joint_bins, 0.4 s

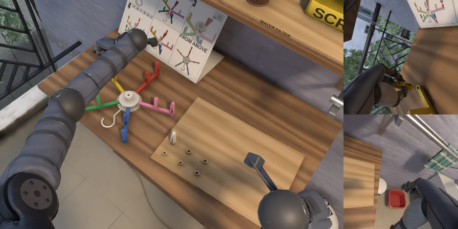R joints 94 13 -74 94 -122 98 -106, 562 29 282, 0 0 -100, 100 0 0, 96, tips 15 -12 123, 21 106 124, 4 106 125, -13 107 122, -28 104 102. L joints 41 60 -17 45 7 -96 57, 365 787 71, -45 1 -89, 16 -98 -8, 0, tips 22 -46 122, 23 -73 127, 6 -36 72, -10 -40 66, -21 -39 60. Torso joints 684. Camera 226 -43 957, 26 49 -83, 91 -40 4

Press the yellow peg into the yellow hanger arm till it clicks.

128 128 128 127 128 128 128 255 128 128 128 128 128 128 128 128 128 128 128 128 128 128 128 128 127 128 126 128 130 129 0 128 128 128 128 128 128 128 128 128 128 128 128 128 128 128 128
